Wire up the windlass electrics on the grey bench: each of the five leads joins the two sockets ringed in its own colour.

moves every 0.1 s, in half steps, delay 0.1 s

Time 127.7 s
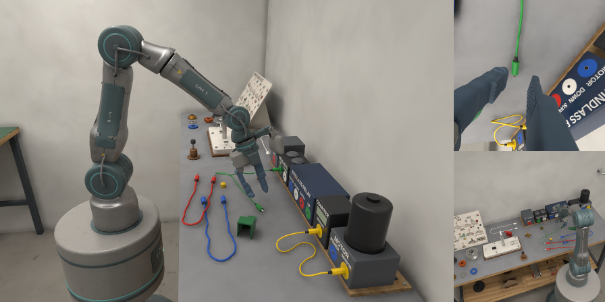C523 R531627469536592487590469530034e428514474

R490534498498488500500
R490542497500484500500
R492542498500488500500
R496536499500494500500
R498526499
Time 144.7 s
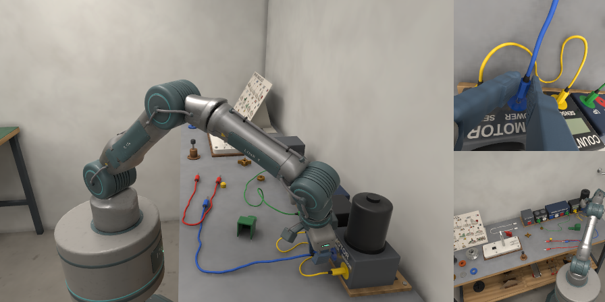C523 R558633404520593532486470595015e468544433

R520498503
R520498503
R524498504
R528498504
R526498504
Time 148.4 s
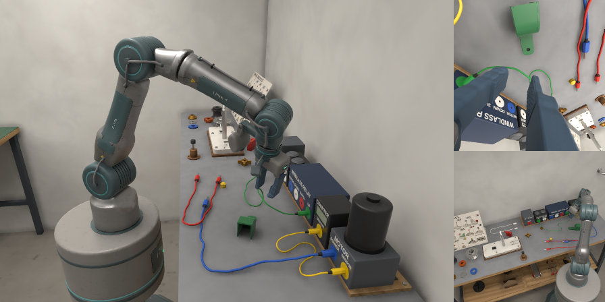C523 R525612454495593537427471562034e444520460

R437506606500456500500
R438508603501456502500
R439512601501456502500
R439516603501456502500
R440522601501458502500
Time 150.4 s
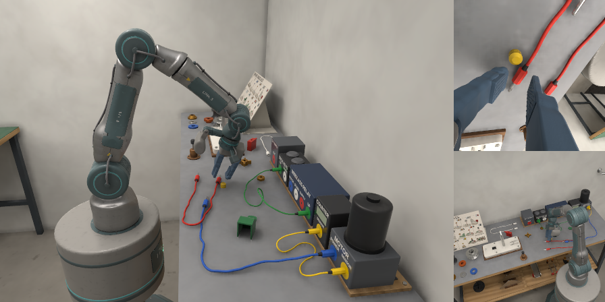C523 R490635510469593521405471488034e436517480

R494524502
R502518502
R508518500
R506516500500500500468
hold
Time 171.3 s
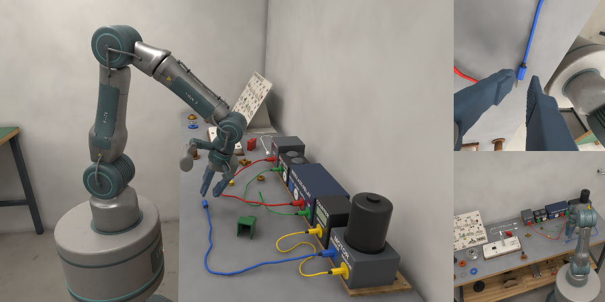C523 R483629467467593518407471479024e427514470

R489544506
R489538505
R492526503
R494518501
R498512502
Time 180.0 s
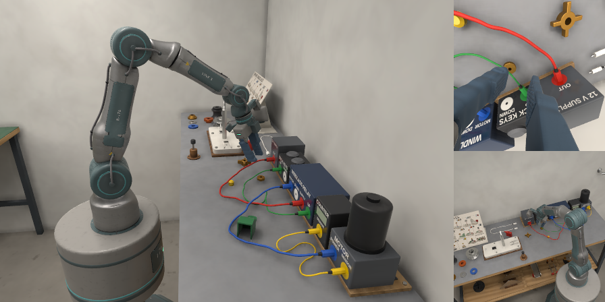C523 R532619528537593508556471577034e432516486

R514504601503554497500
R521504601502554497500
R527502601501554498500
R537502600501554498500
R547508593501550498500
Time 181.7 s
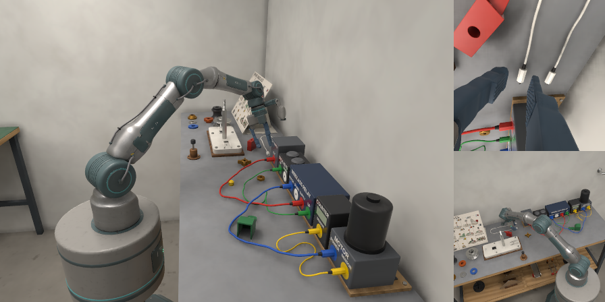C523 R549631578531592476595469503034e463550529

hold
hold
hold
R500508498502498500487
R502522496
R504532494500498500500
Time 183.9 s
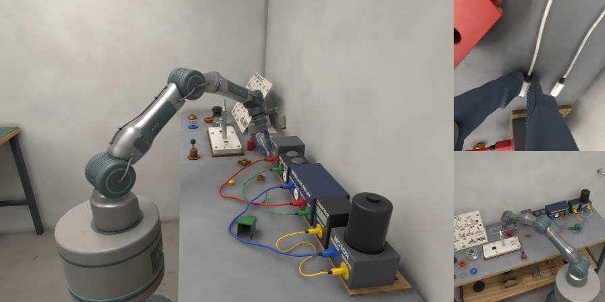C523 R550641577531592478595469505011e464551529

R500460498
R502430496500496500500
R506410492500494500500
R510390492500490500500
R514382490500488500500
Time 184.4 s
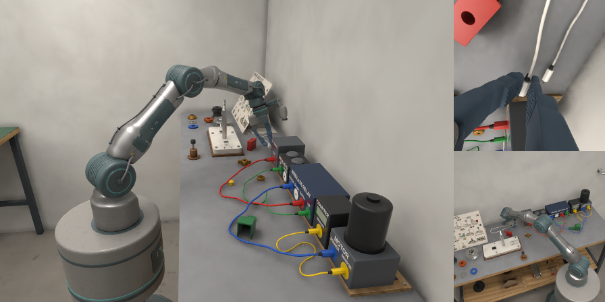C523 R551628576532592479595469507011e462547526

R518378486500486500500
R519378485500484500500
R511376485500482500500
R502378480498482500500
R488380474498482498500
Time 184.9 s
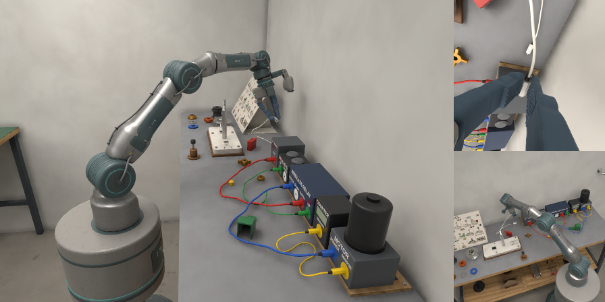C523 R555596573534593484593469521011e462543522

R471386470500482500500
R450392465500482500500
R436404461500482500500
R420412458500482500500
R411422456500482500500
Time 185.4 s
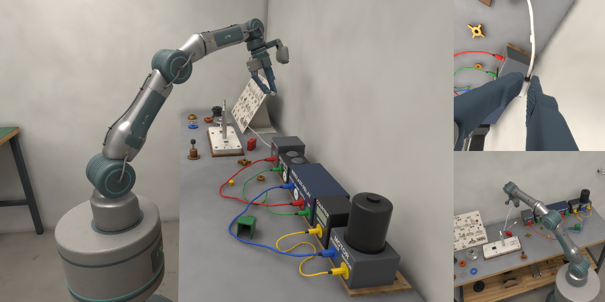C523 R546566565537592490588469537011e452532513

R408428455500482500500
R408432456499484502500
R406432455501484503500
R406432456501484503500
R404430454499484502500
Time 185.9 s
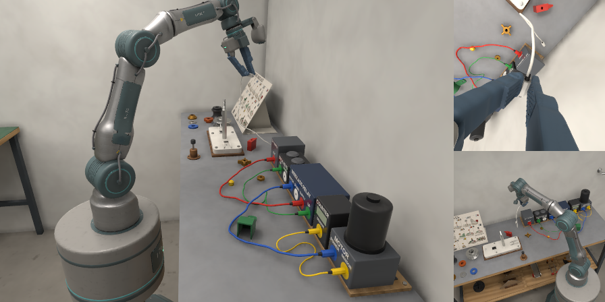C523 R522547554539592496580468551011e430517496

R409432450499482502500
R421430442499474502500
R438430427499466502500
R473442412500458503500
R511456403502450501500
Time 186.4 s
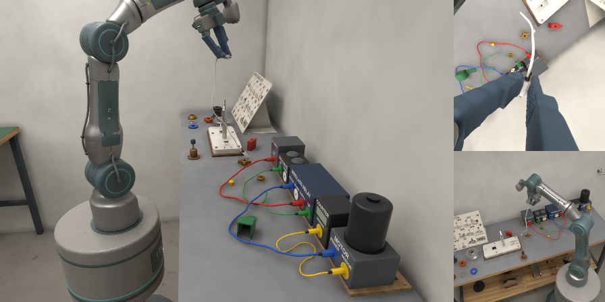C523 R500528539538592505566469568011e412512480

R546476403500448500500
R567500410499450498500
R572534424497454499500
R568562436497460499500
R555586454499468498500
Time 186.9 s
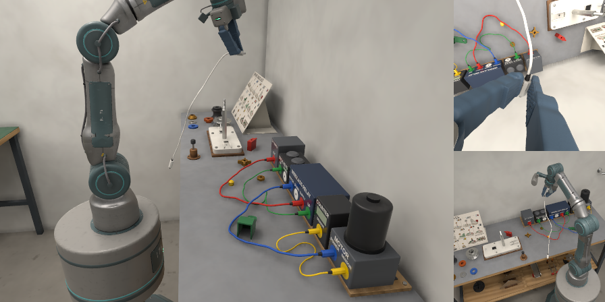C523 R512526514531592522528469591011e413512476

R541604470499474498500
R528612482498482499500
R523616491498486498500
R519618494500488500500
R520618497500490500500
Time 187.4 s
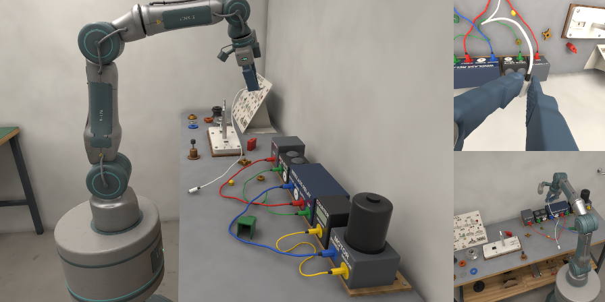C523 R524554506526592528507469595011e415512475

R520616495500490498500
R520616496500490498500
R520616494498490500500
R520616495498490500500
R520616495500490500500
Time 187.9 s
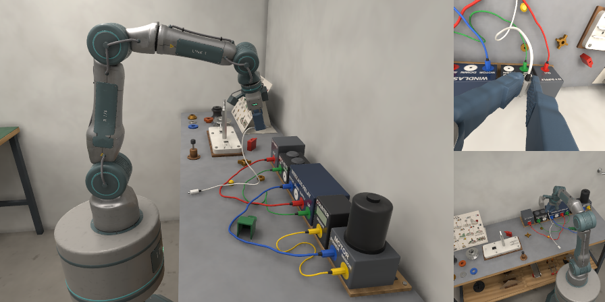C523 R530587505523592531497469595011e422513475

R520614495500490500500
R524612496500490498500
R528606498500492498500
R530590499500494500500
R530572499500496500500
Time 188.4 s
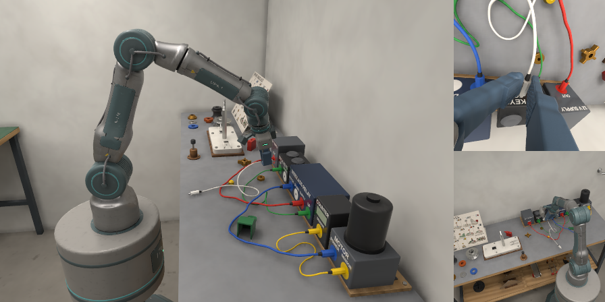C523 R538619505520592533488469594011e439518476

R526550501
R520530503
R510510501
R502500500
hold
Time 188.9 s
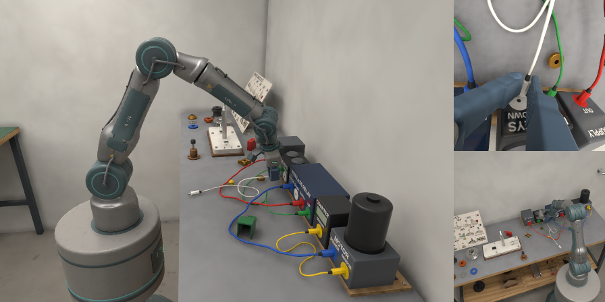C523 R544632505519592533486469594011e451522477

R498498500
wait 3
R498498500
hold
hold
R502500502500498496500
R508500503500498494500
R512498503
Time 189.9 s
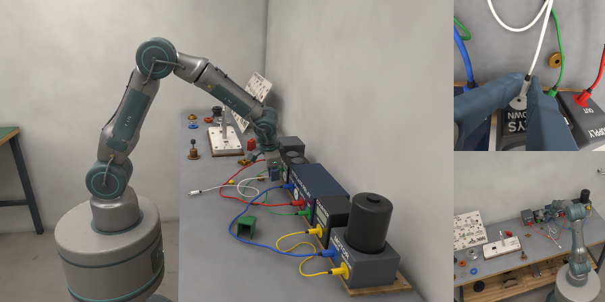C523 R544632505520592533485469594011e451522477

R514498503
R514498501
R514496501
R516496501
R518498501
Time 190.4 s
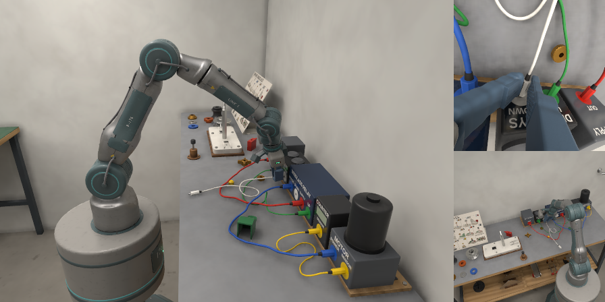C523 R548633506521592533485469594011e453524477

R520498501
R522496504
R522498504
R516500503
R506502502
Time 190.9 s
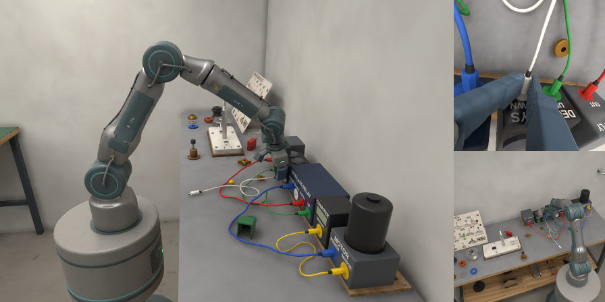C523 R550632506520592533485469594009e456525478

R498502502
R492502499
R488502499
R486502499
hold
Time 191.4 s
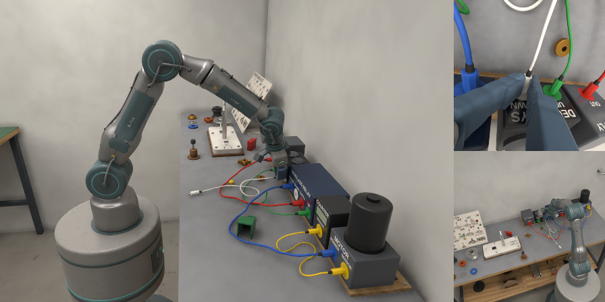C523 R550632506522592534485469594009e454524477

hold
R492500499500500502516
R494496500
R486486499
R480470499
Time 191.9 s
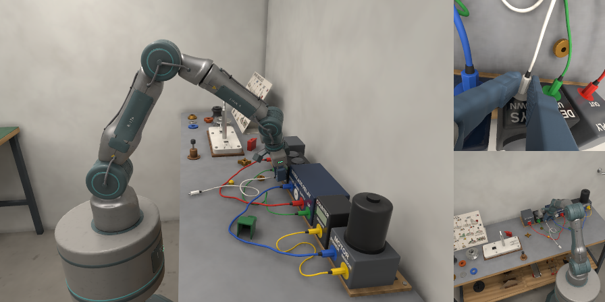C523 R550632506522592534485469594024e454524477

R470450498
R462436497500502502500
R442438498499516508500
R424450501499530514509
R416464504500538518500
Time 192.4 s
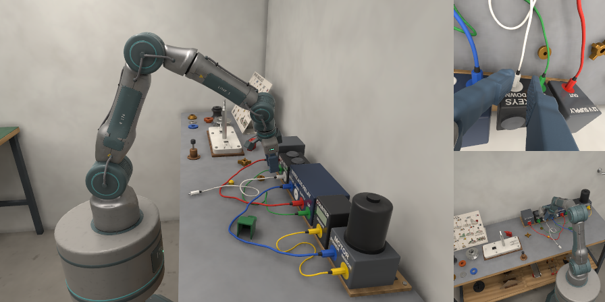C523 R540619505521592532490469595025e441518477

R420476506501540520500
R422482506504540520500
R422482506506542519500
R421482508507542519500
R422484508507540519500
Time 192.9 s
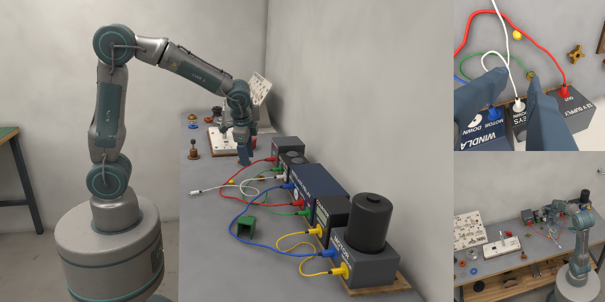C523 R519612507517595527531469590034e422513476

R424484507509540518500
R424482509512542516500
R426482509513540515500
R429484508514536514500
R442486508512532510500
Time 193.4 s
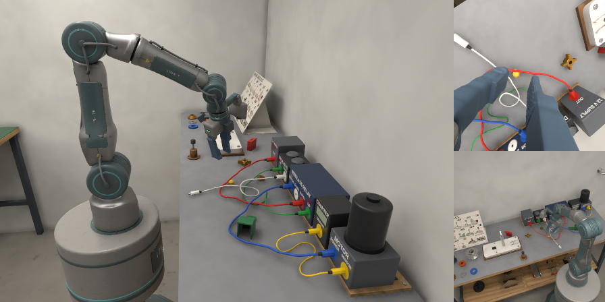C523 R498608509513594531568469567034e403512473

R454488506509526508500
R466490503508518506500
R476494502505512504500
R487496501503506502500
R494496501
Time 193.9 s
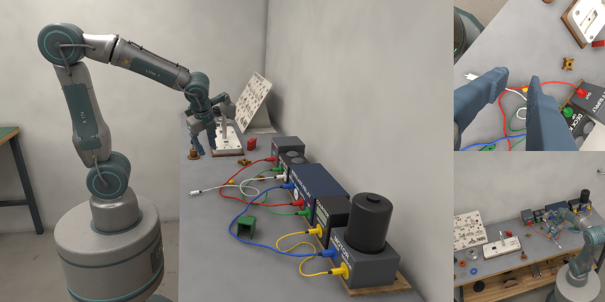C523 R487606511514592536583469547034e390513471

hold
hold
R497500498498488499500
R495502497497476498500
R495504494497462498500
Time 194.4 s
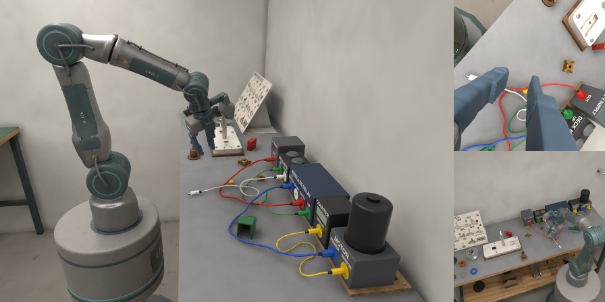C523 R486606511512592536580469552034e390513471

R492506491495450496500
R490508490496438496500
R486508491496430493500
R488510489497428492500
R488510488497428493500
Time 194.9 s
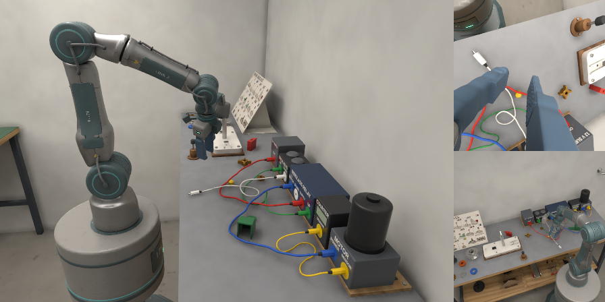C523 R484608508497594535539469586034e398512473

R489508487498428492500
R488508488501426492500
R488508488502426492500
R489510487501428492500
R491510487502428492500
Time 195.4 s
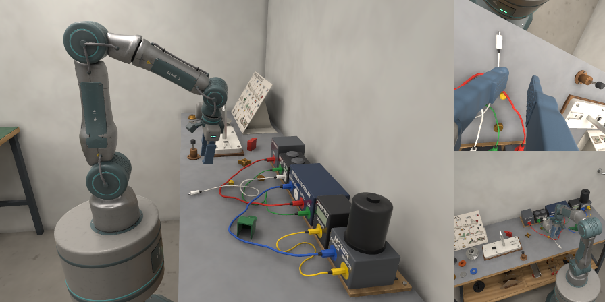C523 R481611505483595527473469591034e406512474

R490510487505428493500
R489508487506428494500
R490508487506428495500
R490508487507426496500
R492508486506426495500
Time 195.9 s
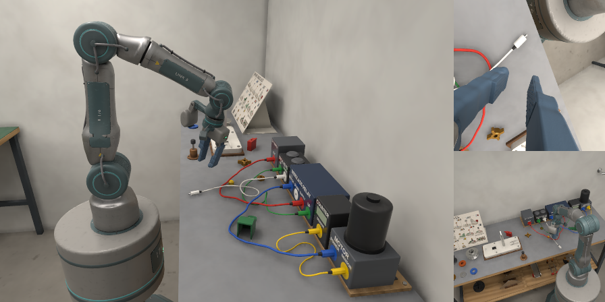C523 R479615502473595516420469551034e412512475

R491508487507428496500
R491510486508428499500
R491510486508428500500
R491508485508428501500
R491508485508428502500
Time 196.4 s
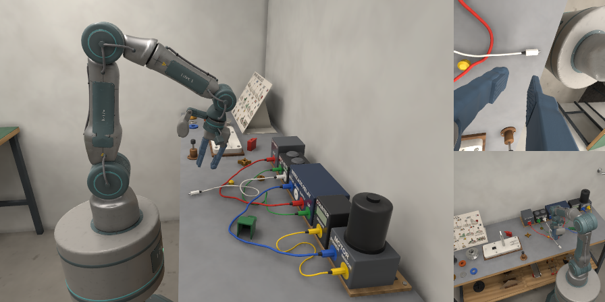C523 R477617498468595503406469485034e416512476

R493508486508428502500
R492508487508428503500
R491508486506426505500
R493510485505426506500
R492510485504428507500
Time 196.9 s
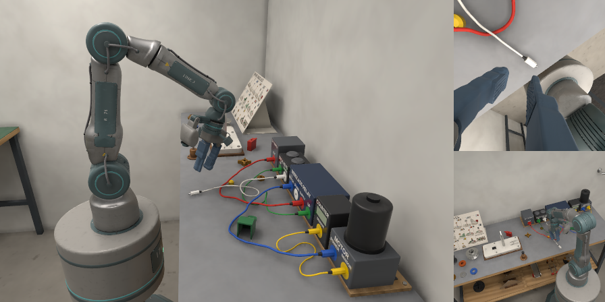C523 R476620494468594487440469426034e418513477

R493512485503428507500
R495514487503428505500
R497518488502430506500
R497520488501432504500
R499524492500440502500
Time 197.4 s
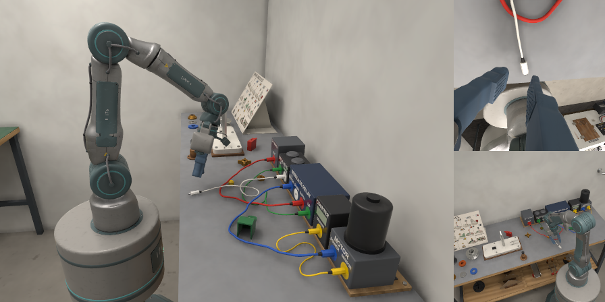C523 R475625491477593470502469405034e417513479

R498524494500450502500
R498520496500464500500
R500514498500476500500
R498506499500488500500
hold
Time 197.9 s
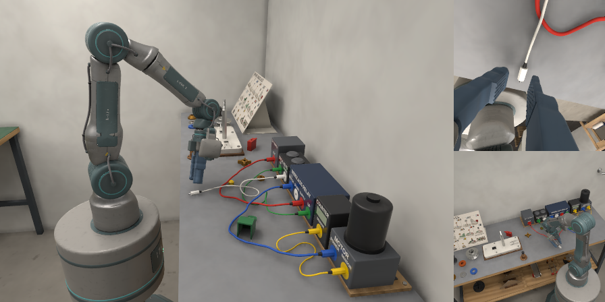C523 R475631490488592463537469412034e416513479

R498498499501500498500
hold
R499500497500500500487
R497510495500502500500
R498522493
